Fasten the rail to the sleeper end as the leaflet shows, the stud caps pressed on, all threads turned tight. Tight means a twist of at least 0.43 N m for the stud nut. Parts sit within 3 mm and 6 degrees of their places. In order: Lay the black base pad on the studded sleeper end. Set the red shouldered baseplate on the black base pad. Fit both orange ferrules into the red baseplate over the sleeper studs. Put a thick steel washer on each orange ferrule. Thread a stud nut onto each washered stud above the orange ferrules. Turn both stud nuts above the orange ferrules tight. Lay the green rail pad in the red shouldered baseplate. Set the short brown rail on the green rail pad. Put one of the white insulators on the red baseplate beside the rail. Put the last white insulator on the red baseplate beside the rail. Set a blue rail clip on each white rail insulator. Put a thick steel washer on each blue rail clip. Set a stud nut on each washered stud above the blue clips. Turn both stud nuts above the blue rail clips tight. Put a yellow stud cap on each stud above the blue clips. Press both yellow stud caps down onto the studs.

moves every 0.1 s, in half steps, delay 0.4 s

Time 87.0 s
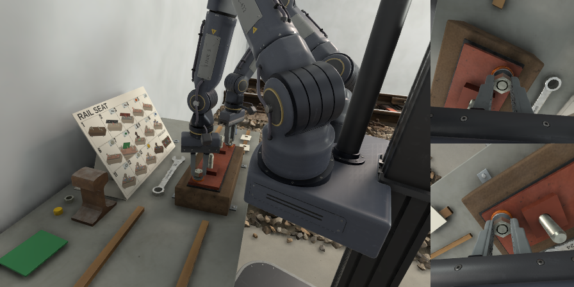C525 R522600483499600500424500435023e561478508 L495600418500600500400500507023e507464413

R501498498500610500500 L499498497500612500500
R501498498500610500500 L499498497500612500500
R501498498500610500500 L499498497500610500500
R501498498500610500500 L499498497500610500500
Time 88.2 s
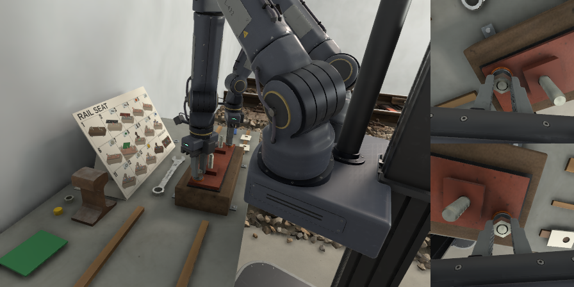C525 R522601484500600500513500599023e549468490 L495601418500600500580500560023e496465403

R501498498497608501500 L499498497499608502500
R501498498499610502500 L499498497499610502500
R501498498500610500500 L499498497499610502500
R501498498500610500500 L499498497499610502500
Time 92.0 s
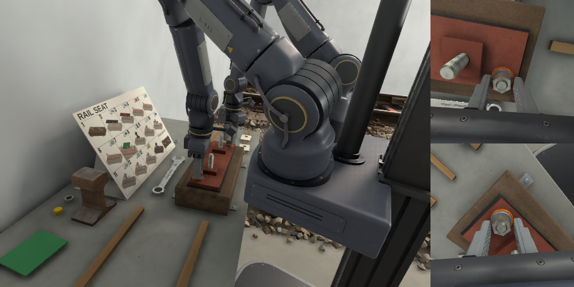C525 R522601483500600500575500434033e539466472 L495601418500600500505500400033e480471389

R503498499500390500500e520504536 L503498499500390500500
R501498498502392501500 L503500499500392500500
R501498498502390501500 L501500498500390500500
R501500498500392500500 L501498498500392500500
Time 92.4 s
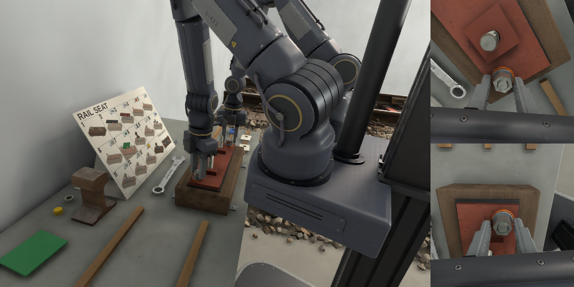C525 R522601483500600500600500509033e542466478 L495601418500600500577500436033e485468394

R502500501500392500500 L503498499500392500500
R502498501500392500500 L503500499500390500500
R501498498500390500500 L501500498499390502500
R501500498502392501500 L501498498499392502500
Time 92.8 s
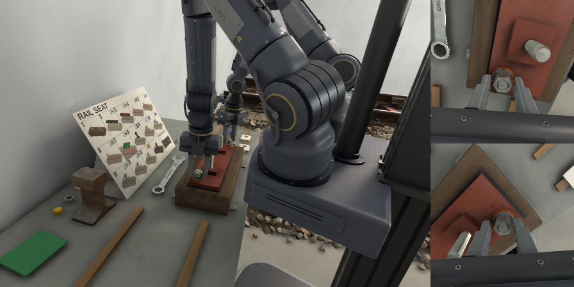C525 R522601483500600500562500578033e546467485 L495601418500600500599500510033e492466400

R501500498502392501500 L501498498500390500500
R502498497500390500500 L501500498502390501500
R501498498500392500500e525520544 L501500498502392501500
R502498501502392501500 L503498499500394500500
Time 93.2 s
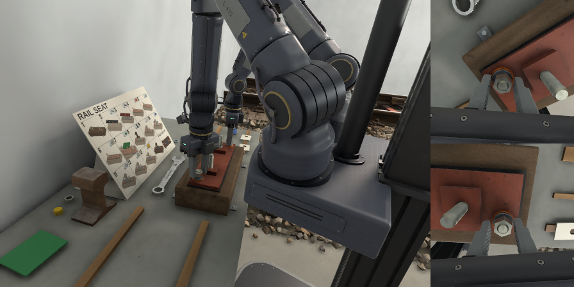C525 R522601483499600500487500599033e550469492 L495601418500600499561501579033e498465405

R501500498502392501500 L503498499500392500500
R502500497500390500500 L501500498500390500500
R501498498500390500500 L501500498502392501500
R500498500502388501500 L501498498502390501500
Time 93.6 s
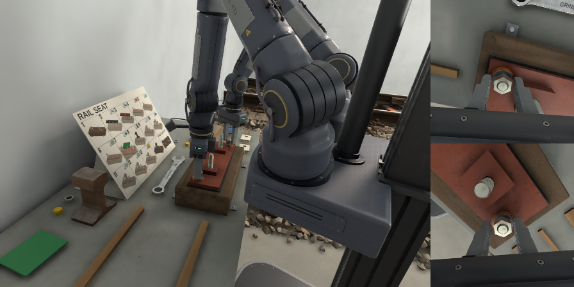C525 R522600483499600500420500560033e555472500 L495601418500600500486500599033e501464408

R501500498502392501500 L501498498502392501500
R502500497500392500500 L501500498500392500500e509502508
R501498498500388500500 L501500498500390500500
R501498498502390501500 L501498498500392500500
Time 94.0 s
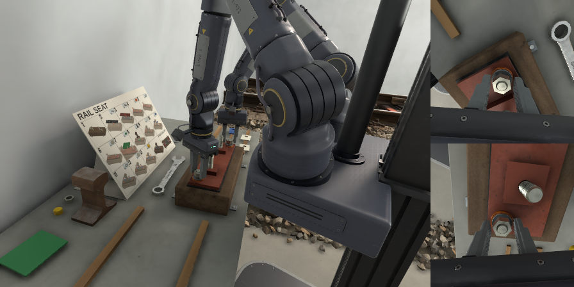C525 R522600483499600500402499483033e559476506 L495601418500600500418500558033e505465411

R501498498502396501467 L501498498502396501467
R501500498500436500500 L501500498502436501500
hold
L501498498500500500500
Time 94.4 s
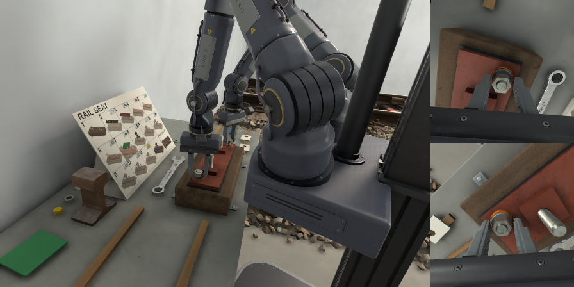C525 R522600483499600500444499417033e562479510 L495601418500600499402500482033e508465413

R501498498500506500500 L499498497500506500500
R501498498500526500500e500500500 L498498499500526500500
R501498498500550500500 L499498497500552500500
R501498498500578500500 L499498497500580500500
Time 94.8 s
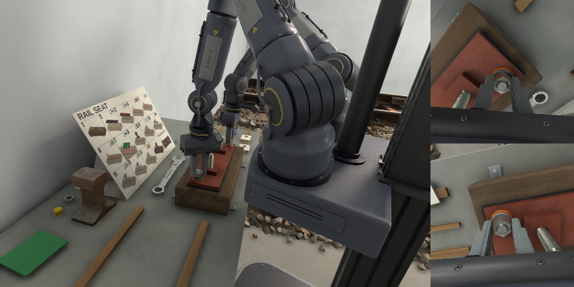C525 R522601484500600500469499405024e562480511 L495601418500600500411500455023e509465414

R501498498500598500500 L499498497500598500500
R501498498500610500500 L499498497500610500500
R502498497500610500500e486488482 L499498497500612500500
R502498497500612500500 L499498497500614500500
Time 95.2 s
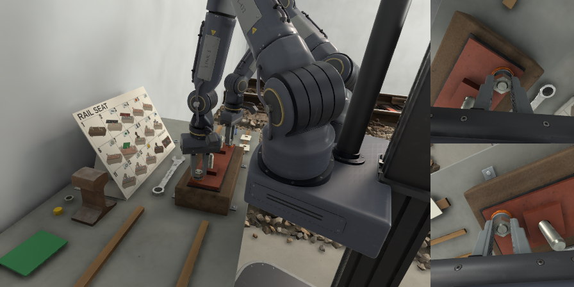C525 R522601484500600500439499421023e561479510 L495601418500600500401500487023e507465413

R500498496498608499500 L501498498500610500500
R500498496498610499500 L501498498499612502500
R499498497500612500500 L501498498499614502500
R499498497500612500500 L501498498500612500500
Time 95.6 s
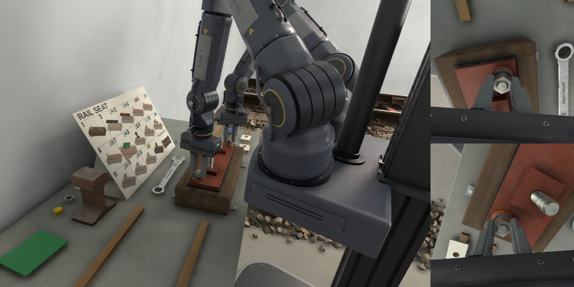C525 R522601484499600500401499488023e558476506 L495601418500600500421500562023e503465410

R500498496499612502500 L501498498498610499500
R500498496499610502500 L499498497500610500500
R500498496497612501500 L499498497500610500500
R500498496497612501500 L499498497499610502500
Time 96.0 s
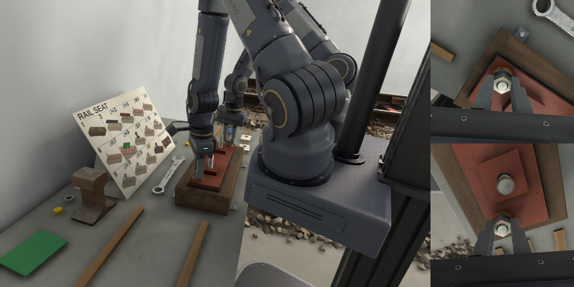C525 R522601484500600500423500564023e554472500 L495601418500600500491500600023e501465408

R500498496498610499500e484492473 L499498497499610502500e475504480
R500498496498608499500 L499498497500608500500
R500498496499608502500 L499498497500608500500
R500498496499610502500 L499498497499608502500
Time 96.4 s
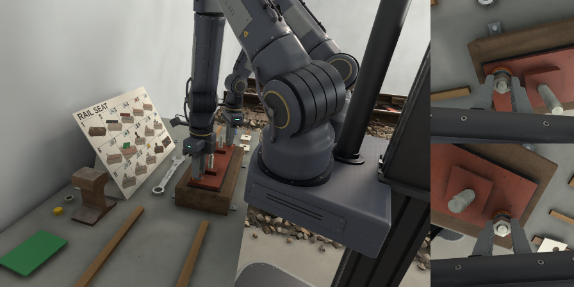C525 R522601484500600500493500600023e550469492 L495601418500600500566500575023e497465405

R500498496497610501500 L499498497499608502500
R500498496497608501500 L499498497500608500500
R500498496499608502500 L499498497500608500500
R500498496499610502500 L499498497499610502500
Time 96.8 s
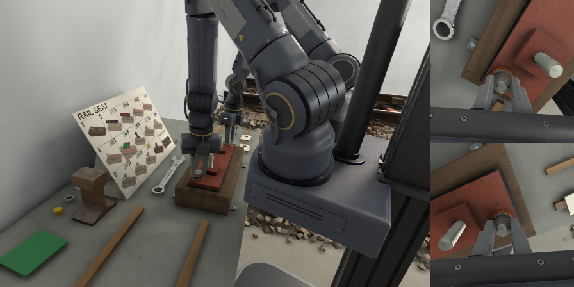C525 R522601484500600500567500574023e545467485 L495601418500600500600500504023e491466399

R500498496499610502500 L499498497499610502500
R500498496499610502500e492500483 L499498497500610500500
R500498496499610502500 L499498497500610500500
R500498496499610502500 L499498497499610502500
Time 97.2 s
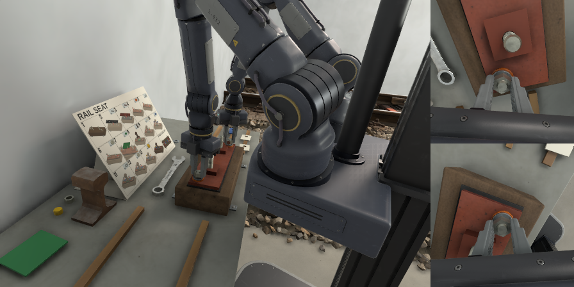C525 R522601484500600500600500503023e542466478 L495601418500600500573500432023e484469393

R500498496499610502500 L499498497499610502500
R500498496499608502500 L499498497500608500500
R500498496499612502500 L499498497500612500500
R500498496499608502500 L499498497499610502500
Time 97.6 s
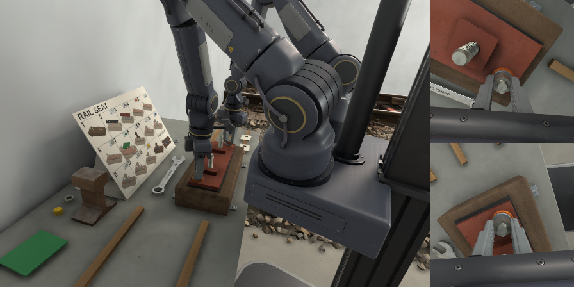C525 R522601484500600500571500429023e539466473 L495601418500600500500500400023e479472388

R500498496499602502500 L499498497500604500500
R499498497499566502500 L499498497500564500500
L499498497500524500500
hold
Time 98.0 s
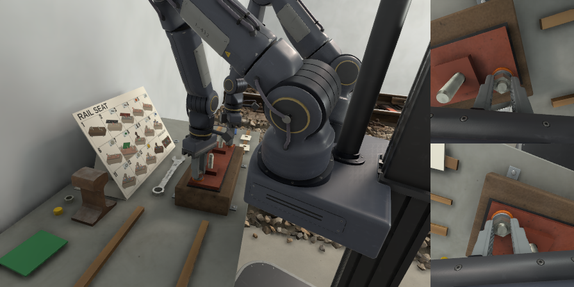C525 R522601484500600500499500400023e536467467 L495601418500600500428500430023e476475384

hold
L501500498500500500500
hold
hold
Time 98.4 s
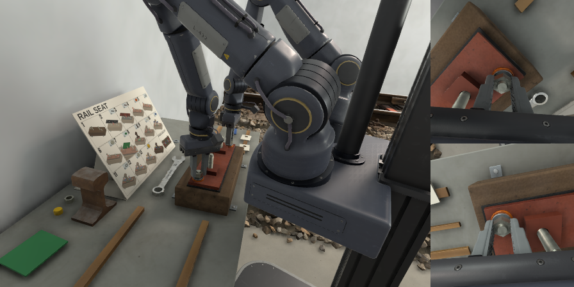C525 R522601484500600500470500405023e535468464 L495601418500600500411500454023e475476383

hold
L501500498500500500500
hold
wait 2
R499498497499500502510 L501500498500498500510
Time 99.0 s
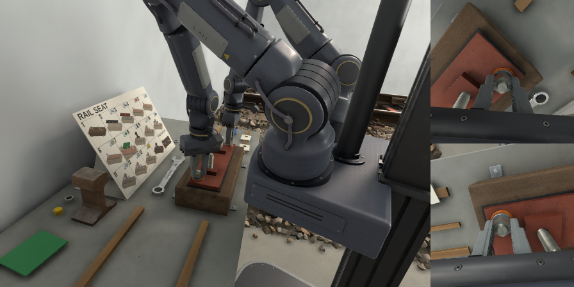C525 R522601484500600500470500405023e535468464 L495601418500600500411500455023e475476383

R499498497499498502500 L501498498500494500500
R499498497499492502500 L499498497500488500500
R499498497499472502500 L501500498500470500500
R502498497500448500500 L503500499500448500500
R504498498500420500500 L504498500500420500500
R503500499500402500500 L503498499500402500500
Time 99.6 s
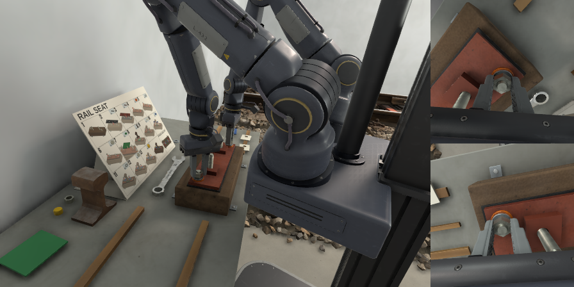C525 R522601484500600500470500404023e535467464 L495601418500600500411500454033e475475383

R502500501500392500500 L503498499500392500500
R502498501500392500500 L501500498499390502500
R503498499500388500500 L503500499499388502500e514490518
R503498499500388500500 L503498499500388500500
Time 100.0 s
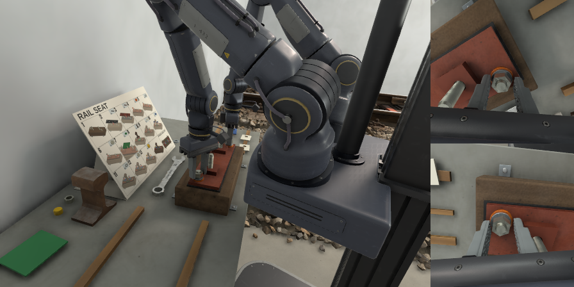C525 R522601483500600500515500401033e537467468 L495601418500600500441500420033e477474385

R501498498500390500500 L503498499502388501500
R501498498500392500500 L501500498500390500500
R503500499500392500500 L501500498500390500500
R503500499500390500500e519504538 L501500498500388500500
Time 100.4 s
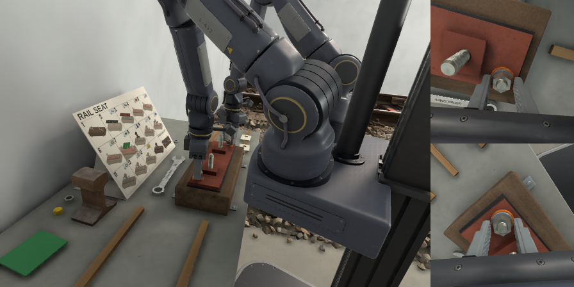C525 R522601483500600500582500442033e540466474 L495601418500600500516500401033e480471389

R501498498500390500500 L503498499500392500500
R500498500499390502500 L503498499500392500500
R501500498502390501500 L503498499500390500500
R503500499502390501500 L503500499500388500500
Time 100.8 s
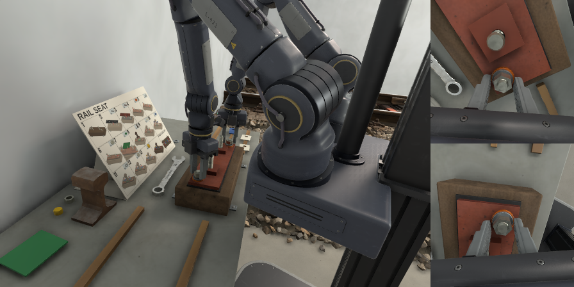C525 R522601483500600500598500519033e543467480 L495601418500600500583500444033e486468395

R501498498500392500500 L501500498500390500500
R502498501500390500500 L501500498499388502500
R502498501502390501500 L501498498500392500500
R501500498502392501500 L501498498500394500500
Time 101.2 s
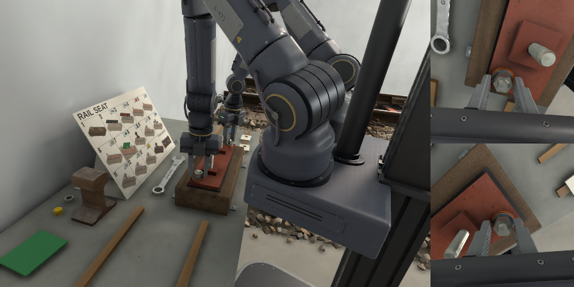C525 R522601483500600500555500584033e547468487 L495601418500600500598500520033e493466401

R502500497500390500500 L501498498500390500500
R501500498500392500500 L503500499500392500500
R501498498500390500500 L503500499502390501500
R501498498502390501500 L501500498502390501500
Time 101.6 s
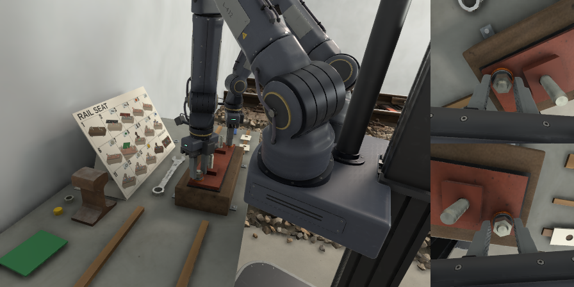C525 R522601484499600500477500597033e551470495 L495601418500600500553500585033e498465405

R501498498502390501500 L501498498500390500500
R501500498502388501500 L501498498500390500500
R501500498500390500500 L500500500500392500500
R501498498501388498500 L501500498500390500500e508502510
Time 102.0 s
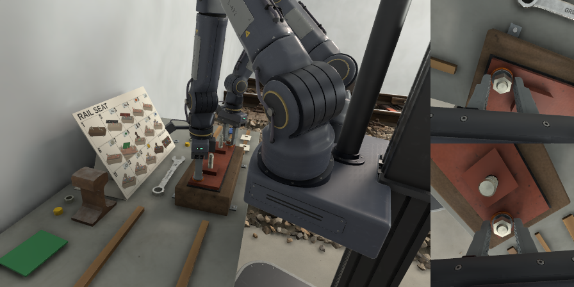C525 R522601483500600499414500552033e556474502 L495601418500600500476500597033e502465409

R501498498502392501500 L501498498502392501500
R501498498502388501500e516520524 L502498497502390501500
R501500498500388500500 L501500498500390500500
R501500498500398500467 L500500500500398500467
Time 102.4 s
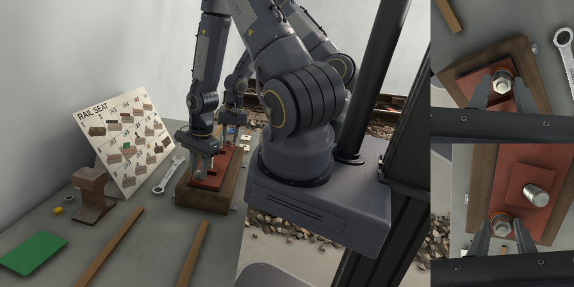C525 R522601483500600499403500474033e559477507 L495601418500600500413500550033e504465411

R501498498500438500500 L500498500500438500500
L501498498
R501498498
R501500498500506500500 L501500498500506500500
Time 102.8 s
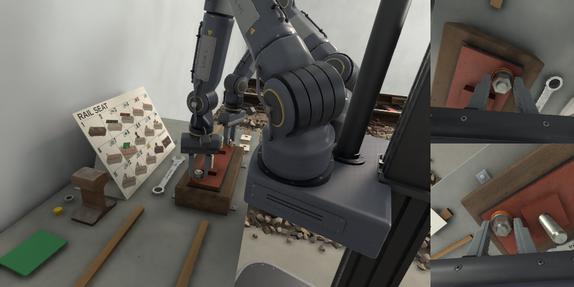C525 R522601483500600500452500412033e562481511 L495601418500600500404500473033e508465414

R499500497500526500500 L499500497500526500500
R499500497500550500500 L499500497500552500500
R499500497499578502500 L499500497500580500500
R501500498500598500500 L499500497500598500500
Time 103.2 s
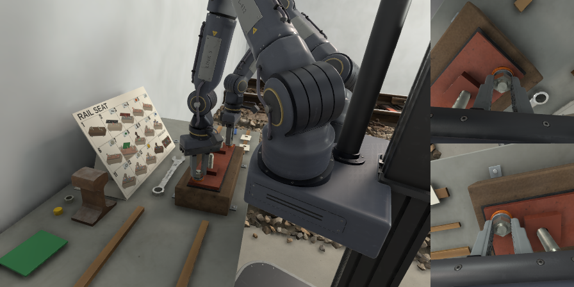C525 R522601483500600500469500405024e562481511 L495601418500600500411500455023e508465414

R501500498500608500500 L499500497500608500500
R501500498500612500500e489488484 L499500497500610500500
R501500498500612500500 L499500497500612500500
R501500498500610500500 L499500497500612500500
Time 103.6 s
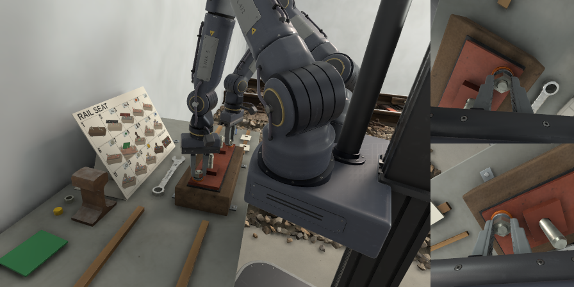C525 R522601483500600500432500427023e560479509 L495601418500600500400500497023e506465412

R501500498500610500500 L499500497500610500500
R501500498500612500500 L499500497500612500500
R501500498500612500500 L499500497500612500500
R501500498500610500500 L498500499500612500500
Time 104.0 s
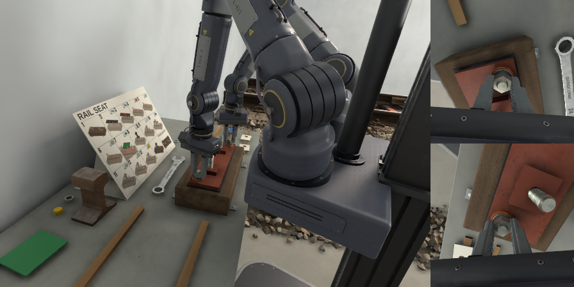C525 R522601483500600500400500498023e558476505 L495601418500600500428500570023e503465410

R501500498500610500500 L498500499500610500500e474502481
R501500498499610502500 L498500499500610500500
R502500497499610502500e482490472 L498500499500610500500
R502500497498612499500 L498500499500612500500
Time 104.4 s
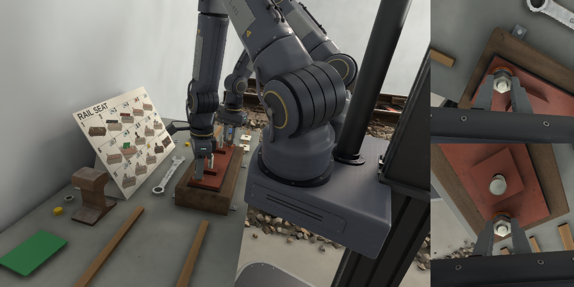C525 R522601483500600500430500572023e553472498 L495601418500600500501500600023e500465407

R502500497498610499500 L498500499500612500500
R500500496498610499500 L498500499500612500500
R500500496497612501500 L498500499500612500500
R500500496499610502500 L500500500499610502500
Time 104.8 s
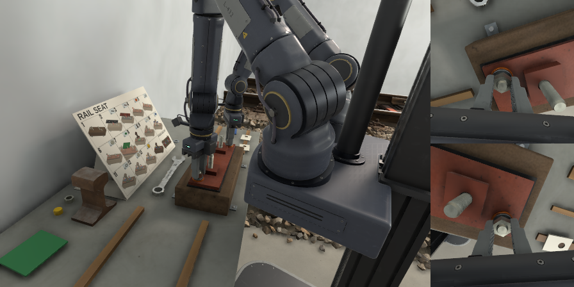C525 R522601484499600500503500600023e549469492 L495601418500600500573500569023e495466403

R500500496499610502500 L500500500499610502500
R500500496499610502500 L500500500500610500500
R500500496499610502500 L500500500500612500500
R500500496499608502500 L500500500500610500500
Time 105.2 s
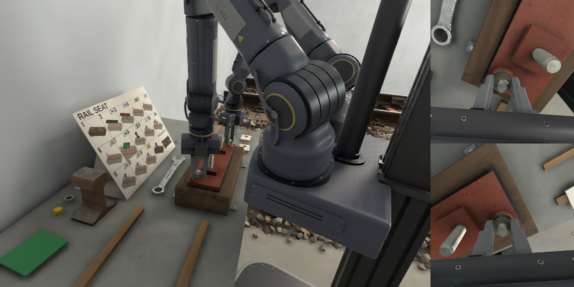C525 R522601484500600500575500567023e545467484 L495601418500600500600500495023e489467398

R500500496499610502500 L500500500500610500500
R500500496499608502500 L501500498500608500500
R500500496499610502500 L501500498500610500500
R500500496499610502500e489502484 L501500498500610500500
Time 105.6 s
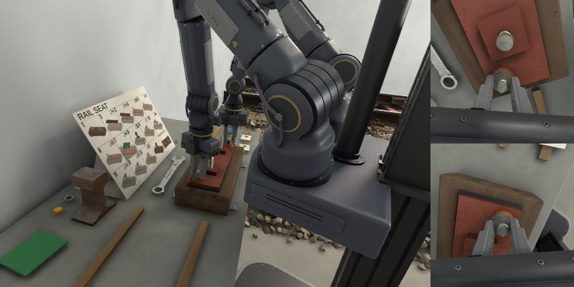C525 R522601484500600500600500492023e541467477 L495601418500600500565500424023e483470392

R500500496499610502500 L501500498500610500500
R499500497499608502500 L501500498499608502500
R499500497499610502500 L501500498499612502500
R499500497499602502500 L501500498499602502500
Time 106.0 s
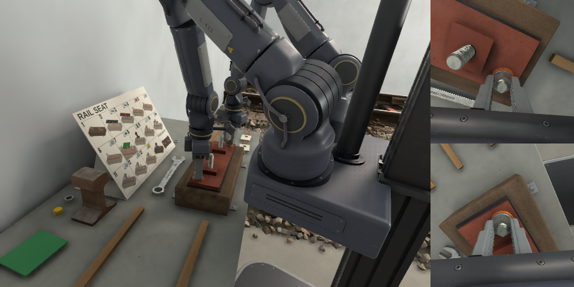C525 R522601484500600500563500423023e538467472 L495602418500600500490500400023e478473387

R499500497499566502500 L501500498499566502500e489512488
L499500497499524502500
hold
hold
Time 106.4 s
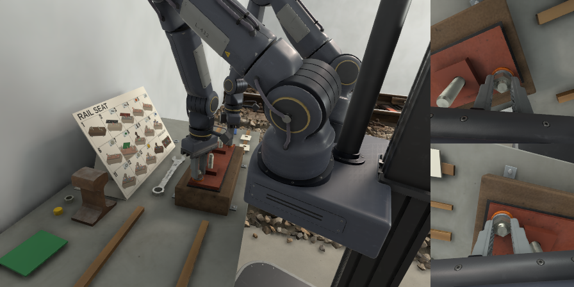C525 R522601484500600500488500401023e535467466 L495602418500600500422500438023e475475384

R499500497499496502510 L499500497499498502510
R499500497499492502500 L499500497499492502500
R499500497499472502500 L499500497499472502500
R499500497499446502500 L499500497500446500500
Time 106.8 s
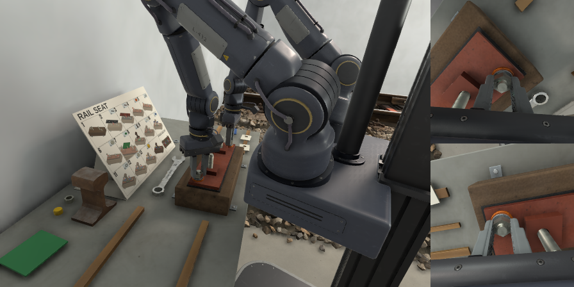C525 R522601484500600500469500405023e535468465 L495602418500600500411500454023e474476383

R501500498499418502500 L501500498500418500500
R503498499500396500500 L503498499499398502500
R503498499502388501500 L503498499499388502500
R501498498502388501500 L503498499500388500500
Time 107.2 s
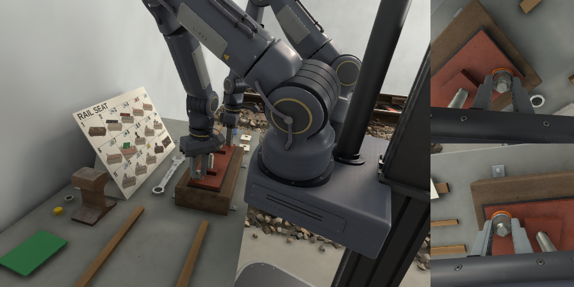C525 R522602483500600500488500401033e536468466 L495602418500600500421500438033e475476383

R503500499500386500500 L503498499500386500500
R501498498500388500500 L501500498500386500500
R500498500500390500500e517502537 L500500500502388501500
R503498499500386500500 L501498498502386501500
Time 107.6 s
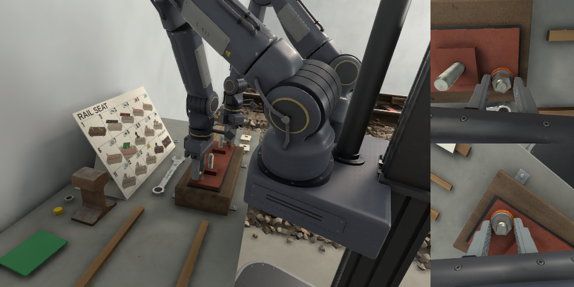C525 R522602483500600500562501422033e538467472 L495602418500600500488500401033e478473387

R502500501500388500500 L503498499500388500500
R503500499500388500500 L503500499500388500500
R501498498502388501500 L501500498500388500500
R501498498502388501500 L503498499500386500500
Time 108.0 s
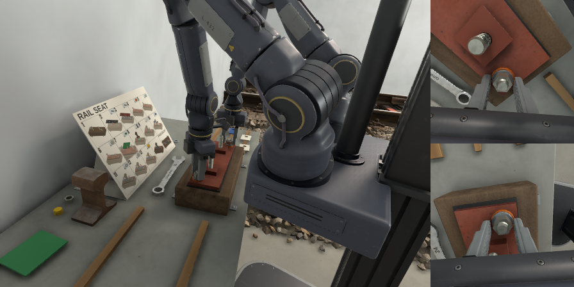C525 R522601483500600500600500494033e542467479 L495602418500600500565500424033e483470392

R501500498500390500500 L503498499500388500500
R502500501500394500467 L501500498500392500467
R502498501500436500500 L501500498500436500500
R501498498
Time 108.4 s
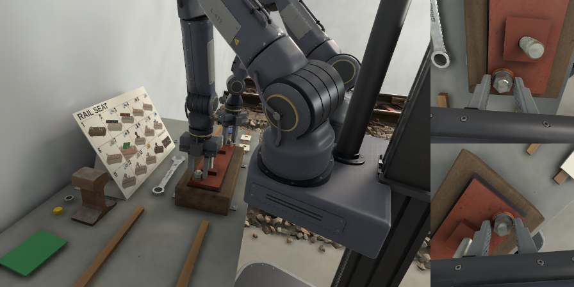C525 R522601483499600500573501568033e545468485 L495602418500600500600500496033e489467398

hold
R502500497500506500500 L499500497500506500500
R502500497500526500500 L499500497500526500500
R502500497500550500500 L499500497500550500500
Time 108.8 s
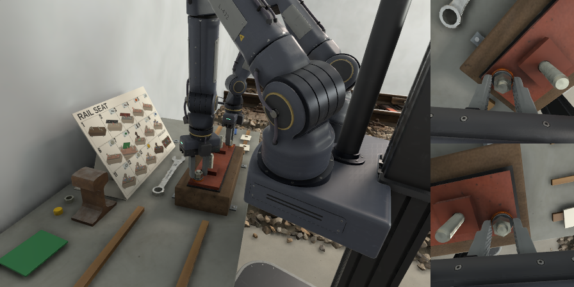C525 R522602484500600499531501595024e548469490 L495602418500600500589500545024e493466402

R502500497500574500500 L499500497500574500500
R502500497500590500500 L499500497500590500500
R502500497500598500500 L499500497500600500500
R502500497500598500500 L499500497500600500500
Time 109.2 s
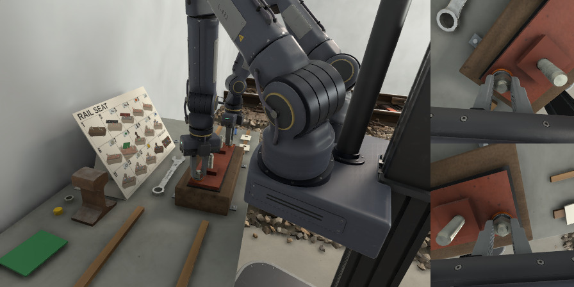C525 R522602484500600500548501588023e547468488 L495602418500600500596500528023e492467401

R500500496498598499500e488500481 L499500497500600500500
R500500496498600499500 L499500497500600500500
R500500496500600500500 L499500497500600500500
R500500496500600500500 L499500497500600500500
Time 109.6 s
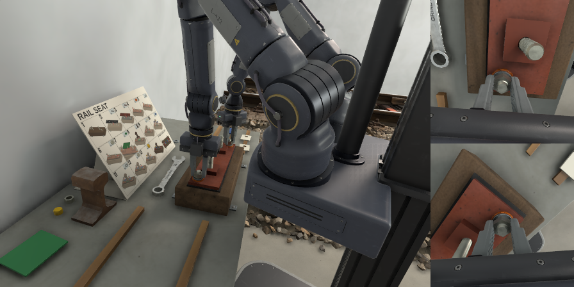C525 R522602484499600500592500538023e543467482 L495602418500600500592500462023e486469395

R500500496499600502500 L499500497500602500500
R500500496499600502500 L499500497500602500500
R500500496499600502500 L498500499500600500500
R500500496499600502500e489502484 L498500499500600500500
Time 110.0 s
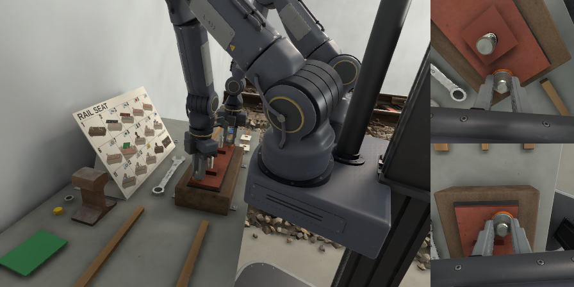C525 R522602484500600500595500468023e541467476 L495602418500600500544500410023e481471390

R500500496499600502500 L498500499500602500500
R499500497499596502500 L498500499500598500500
R499500497499578502500 L498500499500580500500
R499500497499558502500 L498500499500558500500
